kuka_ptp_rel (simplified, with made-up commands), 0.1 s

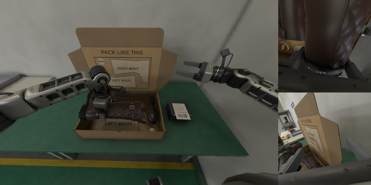R joints -9 72 8 107 -30 30 -76, 492 -317 311, 73 68 -6, 68 -73 0, 110. L joints 75 24 -81 96 -107 100 -32, 441 87 137, 2 12 -99, -98 21 0, 91. Torso joints 405. Base. Head -12 42. Camera 122 -17 525, 73 -15 -67, -21 -98 0

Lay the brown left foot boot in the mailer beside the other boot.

R: PTP_REL {A1 -0.05, A2 -0.01, A3 0.06, A4 0.01, A5 0.00, A6 0.01, A7 -0.01}
L: PTP_REL {A1 -0.98, A2 -0.07, A3 -0.74, A4 -0.49, A5 -1.04, A6 -1.16, A7 -0.17}
L: GRIP(80.7)
